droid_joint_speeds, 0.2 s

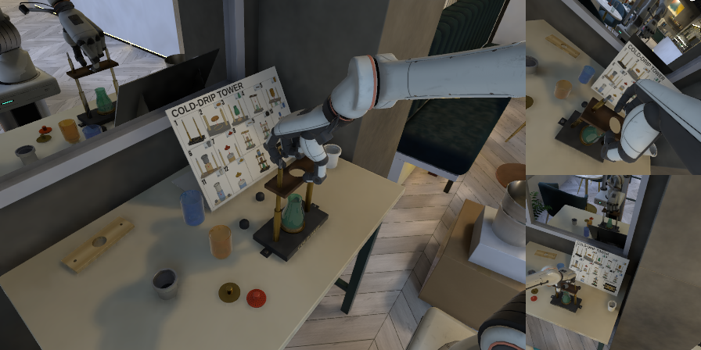R joints 19 -8 123 7 36 -40, 546 -117 198, -2 -5 -100, 100 -2 -2, 31, tips 23 31 157, 23 103 158, 9 64 89, -15 61 80, -31 59 73. Torso joints 396. Base. Camera 221 393 689, 49 -60 -64, -76 -65 2

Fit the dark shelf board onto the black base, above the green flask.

[-0.01, 0.15, 0.19, 0.28, -0.38, -0.10, 0.88, 0.000, 0.000, 0.000, 0.000, 0.000, 0.000, 0.000, 0.000, 0.000, 0.000, 0.000, 0.000, 0.000, 0.000, 0.000, 0.000, 0.000, 0.000, 0.00]
